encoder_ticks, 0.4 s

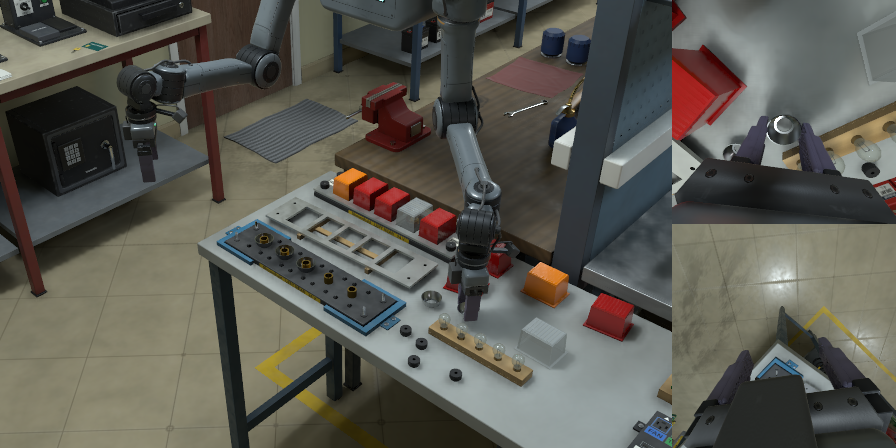R joints 20 1 -2 87 5 -107 35, 540 -245 208, 0 0 -100, -63 -78 0, 94. L joints -6 -4 49 91 -22 -84 -67, 274 493 34, 0 0 -100, 64 77 0, 44. Torso joints 668. Base. Camera 1418 1213 1154, -59 -58 -56, -69 72 -1
2276,2059,2023,3033,2109,834,2451,94,1976,2004,2601,3087,1800,1095,1285,44,668,0,0,2048

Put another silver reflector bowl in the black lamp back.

2276,2059,2023,3034,2109,834,2451,94,1939,1967,2476,3196,1832,1037,1374,43,668,0,0,2048
